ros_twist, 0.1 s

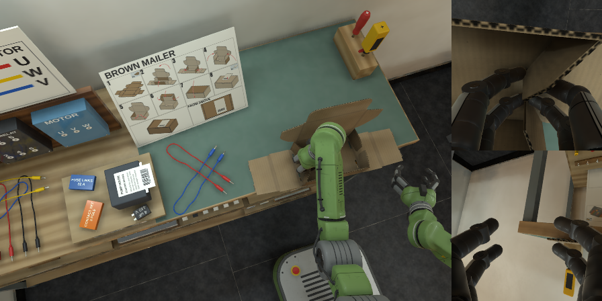R 367 -252 11, 70 -50 -51, 48 86 -18, 64, tips 18 -40 147, 18 40 146, -18 40 146, -18 -40 146. L 506 82 17, 1 1 -100, 0 100 1, 0, tips 17 7 146, 18 -8 146, -18 -7 146, -18 8 146. Base. Camera 303 429 1092, 29 -9 -95, -30 -95 0

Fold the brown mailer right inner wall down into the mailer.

right_twist: {linear: {x: 0.011, y: -0.020, z: -0.138}, angular: {x: -0.09, y: -0.27, z: 0.02}}
right_gripper: {position: 0.064}
right_thumb: {thumb_x: 0.000, thumb_y: 0.000, thumb_z: 0.000}
right_index: {index_x: 0.000, index_y: 0.000, index_z: 0.000}
right_middle: {middle_x: 0.000, middle_y: 0.000, middle_z: 0.000}
right_ring: {ring_x: 0.000, ring_y: 0.000, ring_z: 0.000}
left_twist: {linear: {x: 0.000, y: 0.000, z: 0.000}, angular: {x: 0.00, y: 0.00, z: 0.00}}
left_gripper: {position: 0.000}
left_thumb: {thumb_x: 0.000, thumb_y: 0.000, thumb_z: 0.000}
left_index: {index_x: 0.000, index_y: 0.000, index_z: 0.000}
left_middle: {middle_x: 0.000, middle_y: 0.000, middle_z: 0.000}
left_ring: {ring_x: 0.000, ring_y: 0.000, ring_z: 0.000}
cmd_vel: {linear: {x: 0.000, y: 0.000}, angular: {z: 0.00}}
